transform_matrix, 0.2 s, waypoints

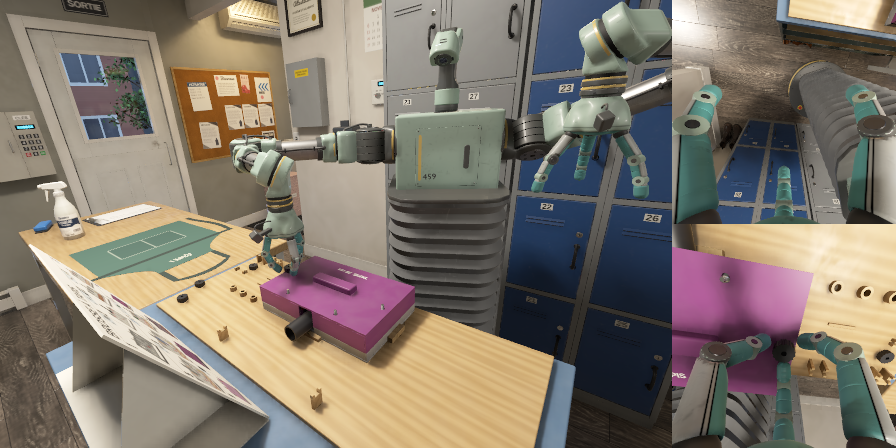R 372 -379 95, -1 0 -100, -72 -69 1, 36, tips 0 -26 146, 23 13 147, -22 12 147. L 343 224 287, 0 0 -100, 21 -98 0, 142, tips 0 82 147, 71 -41 147, -71 -41 147. Base. Camera 1006 -72 445, -91 -25 -34, -24 97 -7
right matrix: 0.691 -0.723 -0.012 0.372 -0.723 -0.691 0.002 -0.379 -0.010 0.008 -1.000 0.095; gripper: 0.036; thumb: 0.000 -0.026 0.146; index: 0.023 0.013 0.147; middle: -0.022 0.012 0.147
left matrix: 0.977 0.211 0.001 0.343 0.211 -0.977 0.002 0.224 0.002 -0.001 -1.000 0.287; gripper: 0.142; thumb: 0.000 0.082 0.147; index: 0.071 -0.041 0.147; middle: -0.071 -0.041 0.147
base: 0.000 0.000 0.000

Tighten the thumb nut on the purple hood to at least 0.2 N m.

right matrix: 0.982 -0.191 -0.013 0.372 -0.191 -0.982 0.004 -0.379 -0.013 -0.001 -1.000 0.095; middle: -0.022 0.013 0.147
left matrix: 0.978 0.211 0.001 0.344 0.211 -0.978 0.002 0.224 0.002 -0.002 -1.000 0.287
